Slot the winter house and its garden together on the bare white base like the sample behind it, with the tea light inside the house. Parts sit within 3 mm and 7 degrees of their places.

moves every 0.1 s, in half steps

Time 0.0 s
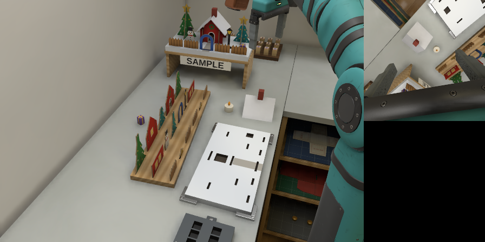C537 R557602483500600500423500436110

R500498497
E494510
E479535
E460568
E443596
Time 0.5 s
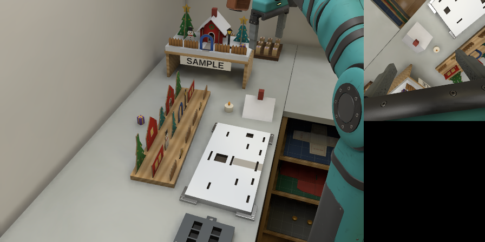C537 R557602483500600500423500436110

E437606
E444593
E463563
hold
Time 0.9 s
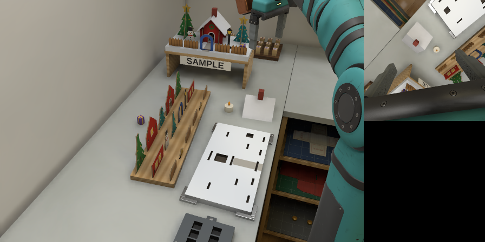C537 R557602483500600500423500436110

hold
hold
hold
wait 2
E498498
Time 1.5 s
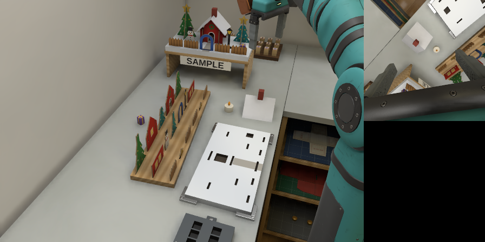C537 R557602483500600500423500436110

E489483
E471455
E448420
E427386
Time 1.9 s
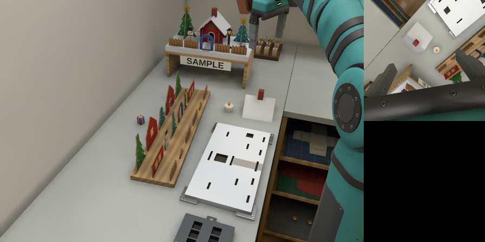C537 R557602483500600500423500436110

E411363
E404352
E407356
E419375
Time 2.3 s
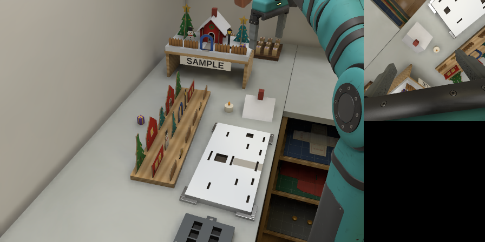C537 R557602483500600500423500436110

E440407
E464444
hold
hold
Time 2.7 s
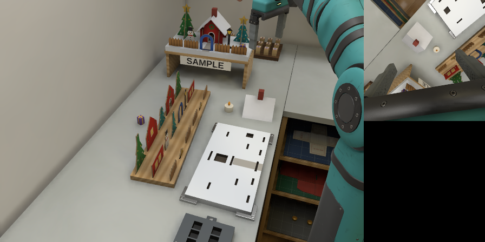C537 R557602483500600500423500436110

hold
hold
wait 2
E502504
E514522
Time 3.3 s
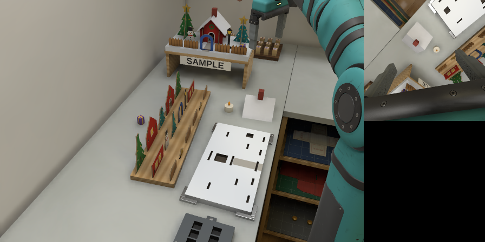C537 R557602483500600500423500436110

E533551
E556587
E577619
E591641
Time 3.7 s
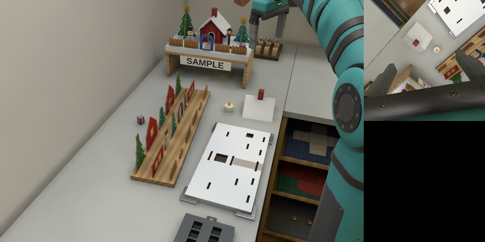C537 R557602483500600500423500436110

E596648
E591641
E577619
E556586
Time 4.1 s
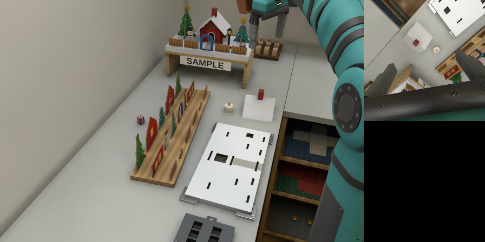C537 R557602483500600500423500436110

hold
hold
hold
hold
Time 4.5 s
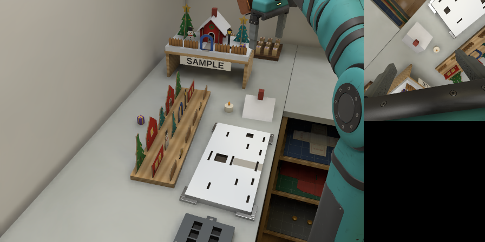C537 R557602483500600500423500436110

hold
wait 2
R489516501500500500460
R476538506500500500460
R459572515500500500460
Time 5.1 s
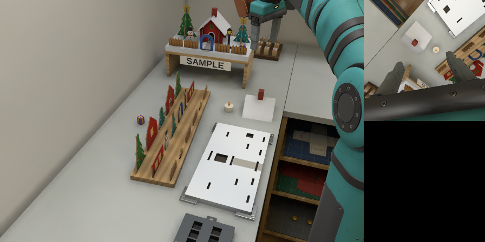C537 R555605484500600500423500436067

R445596522500500500478
R434614526
R430622527
R430626527502500501500
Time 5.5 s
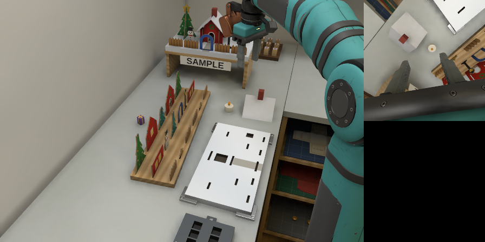C537 R545624488500600499423500436056

R436628527
R445630522
R459628515
R475610508
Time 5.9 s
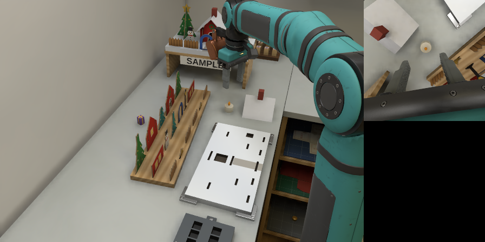C537 R536645492500600500423500436056

R486582501
R496548499
hold
hold
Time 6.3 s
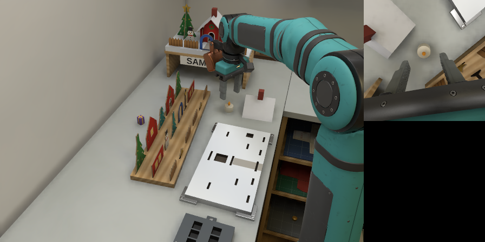C537 R535654493500600500423500436056

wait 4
R501494496
R500494494
hold
hold
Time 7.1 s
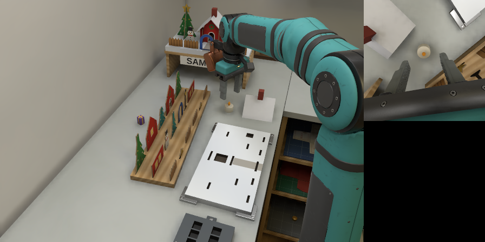C537 R535653492500600500423500436056

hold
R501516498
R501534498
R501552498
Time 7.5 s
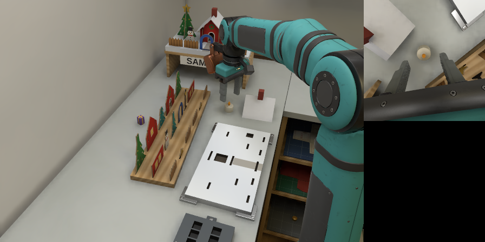C537 R535656492500600500423500436056

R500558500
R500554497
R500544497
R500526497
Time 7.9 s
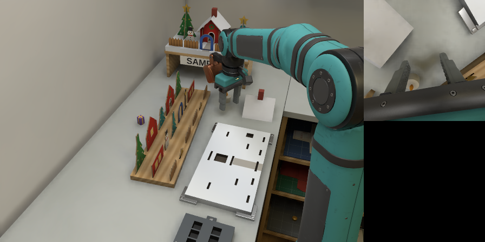C537 R535665492500600500423500436056

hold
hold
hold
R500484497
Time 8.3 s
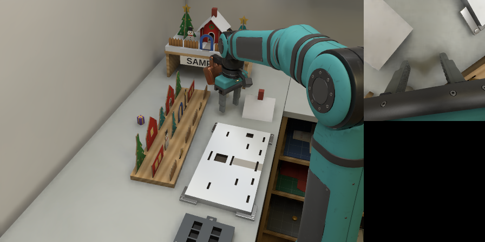C537 R535666492500600500423500436056

R500468497
R500446497
R500434497
R500438497
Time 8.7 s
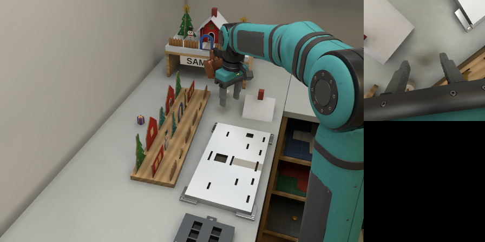C537 R535659492500600500423500436056

R500450497
R500470497
hold
hold
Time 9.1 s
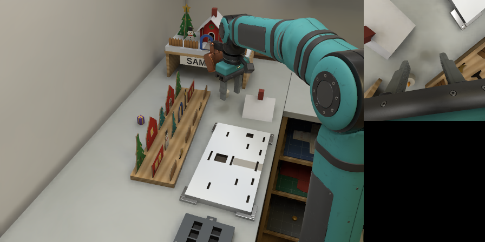C537 R535654492500600500423500436056

R500496497
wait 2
R500494513501492498500
R500490528503482497500
R498488546503472497500
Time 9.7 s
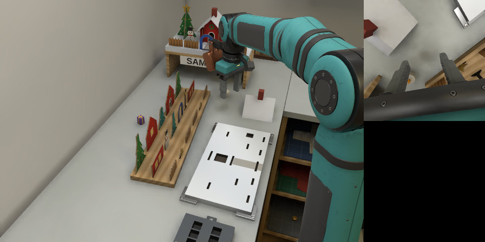C537 R535653495501600501427501432056

R499486552503464497500
R499484555506460497500
R499484555506458497500
R497484557506458498500
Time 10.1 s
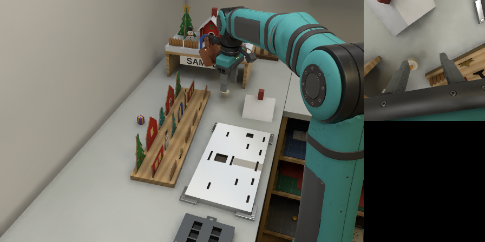C537 R535651504502600503443503418056

R497486557505458496500
R497494559505460497500
R497498557505464497500
R499512543504476498500
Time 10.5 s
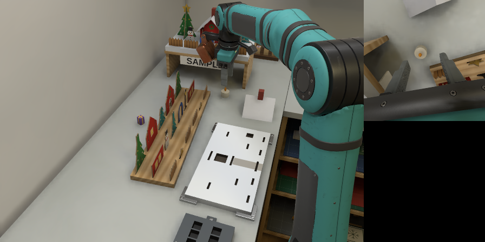C537 R535650512502600505461506408056

R498518527
R500518511
hold
hold
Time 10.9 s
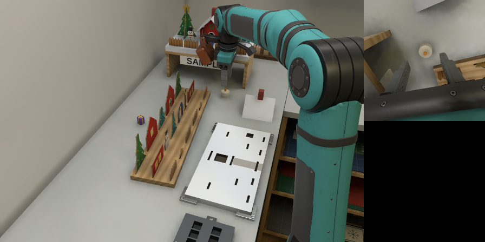C537 R535653516502600506466507406056

hold
hold
R499514498
R499534498
R499554498
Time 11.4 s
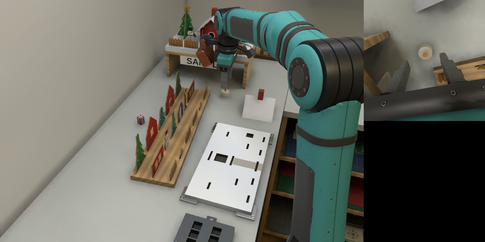C537 R535655516502600506466507406056

R499560498
R499554498
R499544498
R499526498
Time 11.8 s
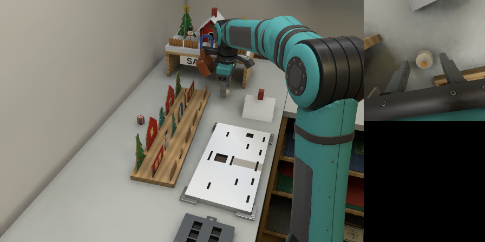C537 R534665516502600506466507406056

hold
hold
hold
R499498498500500500497
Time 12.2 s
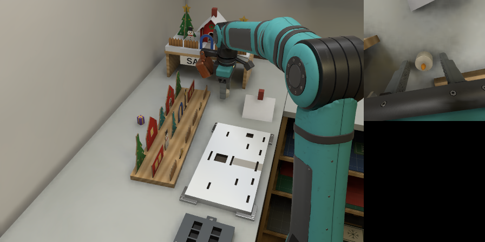C537 R534666516502600506466507406055

hold
R499498498500500500497
hold
R501496497500500500497
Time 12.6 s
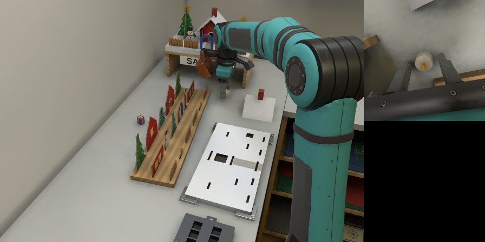C537 R534667517502600506466507406047

hold
R501496497500500500497
hold
R499498498502500499497
